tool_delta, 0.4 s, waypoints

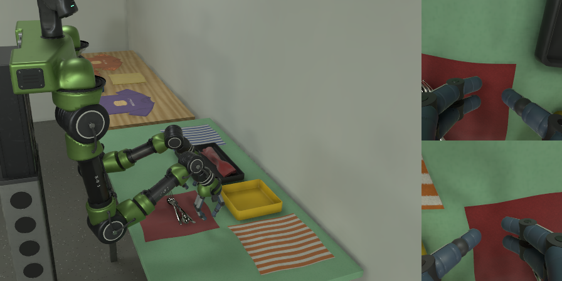R 21 960 1395, 0 100 0, -94 0 -33, 22, tips 0 -21 145, 12 19 147, -12 19 147. L -57 960 1611, 0 100 0, 92 0 39, 22, tips 0 20 145, 12 -19 146, -12 -19 146. Base. Camera 1014, 1 43 90, 100 -3 0

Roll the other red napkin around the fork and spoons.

R500492518501499498499t500500500i500500500m500500500 L500502519500500500501t500500500i500500500m500499500 B500500500
